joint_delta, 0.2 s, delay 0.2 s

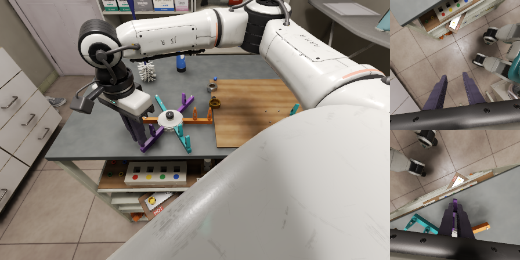R joints 92 35 -90 102 -89 90 141, 448 -134 64, 1 -1 -100, 96 28 1, 10. L joints 101 48 -78 120 108 -103 14, 356 180 178, 0 0 -100, -88 -48 0, 40. Torso joints 367. Base. Head -42 50. Camera 123 -51 452, 48 -43 -77, -67 -74 0

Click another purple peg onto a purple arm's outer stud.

R481502488498487481496490 L500497500493500498496500 T498 B500500500 E501500
